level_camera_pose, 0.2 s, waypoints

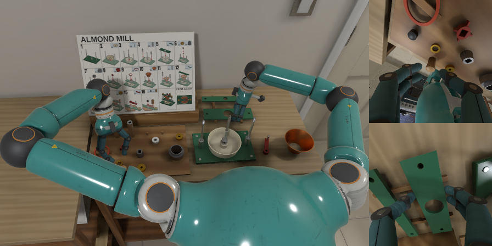R 237 866 780, -13 99 2, -18 0 -98, 58, tips 0 -38 145, 12 34 147, -12 40 147. L -216 804 521, 18 87 -45, 80 14 59, 33, tips 0 26 145, 12 -25 146, -12 -25 146. Base. Camera 890, 2 77 64, 100 -2 0
R559716445487599502482500402058t500500500i500500500m500500500 L446701380518587455580514559033t500500500i500500500m500500500 B500500500

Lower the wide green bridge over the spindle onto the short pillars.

R559716445487599502482500402040t500523495i500486497m500484498
